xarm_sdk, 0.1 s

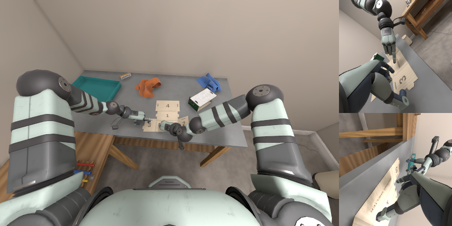R 450 12 35, 63 -12 -76, 18 98 0, 61, tips 13 -10 103, 13 89 104, 5 37 62, -8 34 55. L 463 153 37, 1 -21 -98, -8 98 -21, 33, tips 13 -8 93, 13 -71 93, 5 -37 62, -9 -34 55. Base. Head 0 55. Camera 127 1 631, 57 0 -82, 0 -100 0
right.set_servo_cartesian([449.9, 12.0, 35.4, 180.0, 40.1, 169.7])
right.set_gripper_position(639)
right.move_thumb(12.9, -10.4, 103.1)
right.move_index(13.1, 88.8, 103.9)
right.move_middle(5.0, 36.7, 62.2)
right.move_ring(-8.4, 33.9, 55.2)
left.set_servo_cartesian([462.9, 152.6, 37.0, -168.1, -0.3, -175.2])
left.set_gripper_position(353)
left.move_thumb(13.0, -7.7, 92.6)
left.move_index(12.8, -70.7, 93.4)
left.move_middle(5.2, -36.7, 62.4)
left.move_ring(-8.6, -33.7, 55.4)
base.move(0.0, 0.0, 0.0)
head.move(0.0, 55.1)

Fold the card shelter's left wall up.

right.set_servo_cartesian([447.8, 9.6, 26.8, 180.0, 40.1, 169.7])
right.move_thumb(13.4, -10.0, 103.3)
right.move_index(13.1, 88.9, 104.3)
right.move_middle(5.0, 36.7, 62.1)
right.move_ring(-8.2, 33.9, 56.0)
left.set_servo_cartesian([461.0, 149.2, 27.2, -168.1, -0.3, -175.2])
left.set_gripper_position(352)
left.move_thumb(12.9, -7.4, 92.6)
left.move_index(12.8, -70.7, 93.3)
left.move_middle(5.2, -36.8, 61.6)
left.move_ring(-8.6, -33.7, 55.5)
base.move(-0.1, -0.1, 0.0)
head.move(0.0, 55.0)
